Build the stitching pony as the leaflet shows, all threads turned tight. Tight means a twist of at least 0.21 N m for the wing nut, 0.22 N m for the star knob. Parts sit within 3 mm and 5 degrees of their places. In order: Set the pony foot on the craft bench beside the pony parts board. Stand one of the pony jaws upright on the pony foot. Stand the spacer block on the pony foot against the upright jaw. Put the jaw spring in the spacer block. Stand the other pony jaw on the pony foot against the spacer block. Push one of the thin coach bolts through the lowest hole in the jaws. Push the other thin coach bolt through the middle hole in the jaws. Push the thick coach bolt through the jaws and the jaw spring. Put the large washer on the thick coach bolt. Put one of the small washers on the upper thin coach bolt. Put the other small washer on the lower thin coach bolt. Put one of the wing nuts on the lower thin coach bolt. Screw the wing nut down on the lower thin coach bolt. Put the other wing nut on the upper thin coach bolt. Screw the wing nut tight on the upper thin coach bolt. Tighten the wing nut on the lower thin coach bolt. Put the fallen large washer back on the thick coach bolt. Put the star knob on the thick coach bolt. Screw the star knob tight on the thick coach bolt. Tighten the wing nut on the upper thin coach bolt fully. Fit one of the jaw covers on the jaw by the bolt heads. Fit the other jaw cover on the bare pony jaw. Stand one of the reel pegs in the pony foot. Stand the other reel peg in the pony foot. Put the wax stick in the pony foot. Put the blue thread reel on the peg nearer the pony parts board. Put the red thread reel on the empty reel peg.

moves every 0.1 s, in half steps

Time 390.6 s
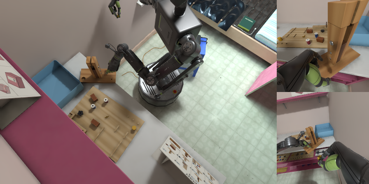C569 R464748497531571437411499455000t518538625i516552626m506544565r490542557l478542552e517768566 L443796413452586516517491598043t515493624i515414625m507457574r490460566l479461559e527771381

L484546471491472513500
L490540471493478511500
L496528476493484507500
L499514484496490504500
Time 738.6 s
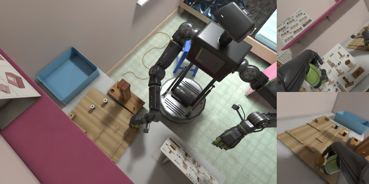C569 R496806302489594468406500534015t515526625i515568626m507544574r490540566l479539560e534758386 L602731272463590476575544550008t518469606i518436608m506456574r491460566l479461559e710725305

Rt501512496i502486496r500500497l501500497
Rm500500497l501501497
R501494503t501514496i502486496m500500497r500500497l501501497
R501484503t501514497m500500497r500500497
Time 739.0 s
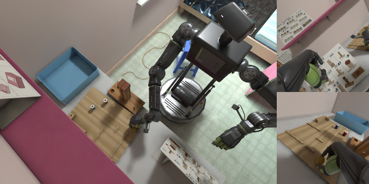C569 R496806302489594468406500534014t515526624i515566625m507544571r490540563l479540556e534758386 L602731272463590476575544550008t518469606i518436608m506456574r491460566l479461559e710725305

R499472502m500500497l500500498
R501456503m500500497r500500497l500500498
R505442507500498500500e482482504
R524434527498492499500m500500497r500501497l500501498e467496527
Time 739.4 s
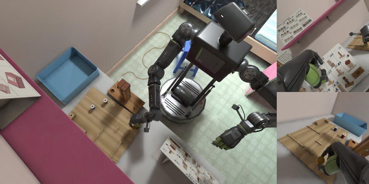C569 R497798302489594468406500534014t515527624i515566625m507544567r490540560l479540554e531756386 L602731271463590476575544550008t518469606i518436608m506456574r491460566l479461559e710725305

R546434548499486497500e461514549
R559446567497480496500m500500497r500501498l500501498e462526561
R563456576497476496500e465526568 L500496504
R557464586497474496500e467524573
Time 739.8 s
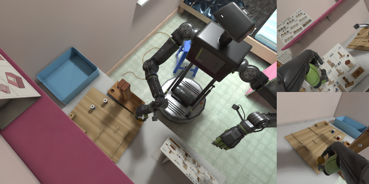C569 R508785315495593465402502520014t515527624i515566625m507544564r490541557l478541552e523760399 L602731272463590476575544550008t518469606i518436608m506456574r491460566l479461559e710725305

R550470592498474495500m500501499r499501499l500501499e466520577
R540478597498472495500e466518586
R530484603499472497500e467514596
R518492608500470496500r500502499e470506612
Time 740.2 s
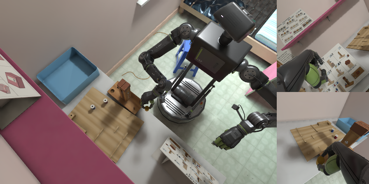C569 R518780335504593463400505500014t515527624i515566625m507545563r490542556l478542551e515764418 L602732272463590476575544550008t518469606i518436608m506456574r491460566l479461559e710725305

R506496609500470496500e472496626
R495502609499470497500e475482641
R484506608499472497500
R472510605500472496500
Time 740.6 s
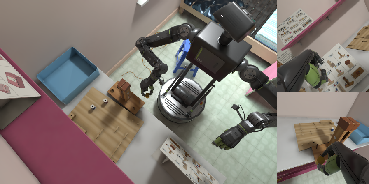C569 R518780358515592464403507479014t515527624i515566625m507545563r490543556l478542551e510760448 L602731272463590476575544550008t518469606i518436608m506456574r491460566l479461559e710725305

R463512601499470497500
R451514596498470499500
R440514588500472500500
R429516575500472500500
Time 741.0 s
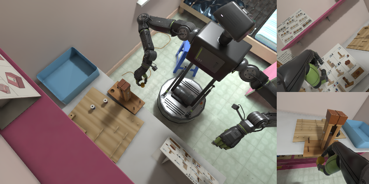C569 R508784379523592468410508458014t515527624i515566625m507545563r490543556l478542551e513737481 L602731272463590476575544550008t518469606i518436608m506456574r491460566l479461559e709725305

R419518565500472500500
R407518549499474502500
R398518533500474504500
R395522513499476506500
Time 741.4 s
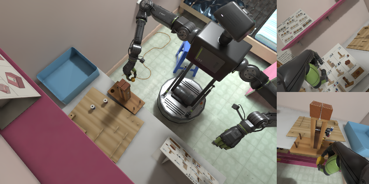C569 R489788390528592473420507441014t515527624i515566625m507545563r490543556l478542551e515720488 L602731272463590476575544550008t518469606i518436608m506456574r491460566l479461559e710725305

R395524495499478506500
R401526477499480506500e481598448
R408526460499482506500
R417526447499484506500
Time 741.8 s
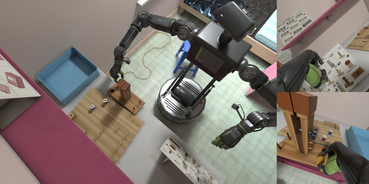C569 R467794386528593476429504430014t515527624i515566625m507545563r490543556l478542551e512740478 L601731272463590476575544550008t518469606i518436608m506456574r491460566l479461559e709725305

R425528441501486507500
R442524443501488507500
R462516454499492506500
R481506476500496504500
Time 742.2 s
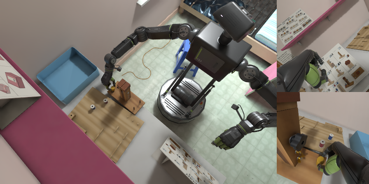C569 R453799375528593478436501423014t515527624i515566625m507545563r490543556l478542551e508751458 L601731272463590476575544550008t518469606i518436608m506456574r491460566l479461559e709725305

hold
hold
hold
hold
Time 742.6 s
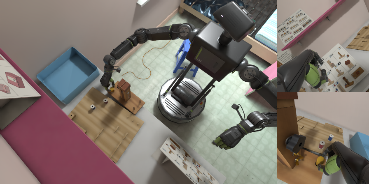C569 R453799374527594478436500423014t515527624i515566625m507545563r490543556l478542551e507752457 L602731272463590476575544550008t518469606i518436608m506456574r491460566l479461559e710725305

hold
R501498498
hold
hold
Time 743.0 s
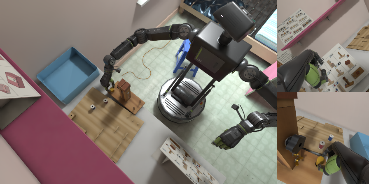C569 R453800374527594478436500423014t515527624i515566625m507545563r490543556l478542551e507752456 L601731272463590476575544550008t518469606i518436608m506456574r491460566l479461559e710725305

hold
R502504501501500498500
R500512500504500497500
R501514498
R502512501
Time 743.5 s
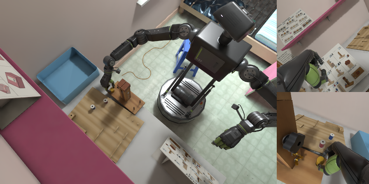C569 R452802373528594480436502423014t515527624i515566625m507545563r490543556l478542551e507752455 L601731272463590476575544550008t518469606i518436608m506456574r491460566l479461559e710725305

R501514503
R501514503
R502514501
R502514501
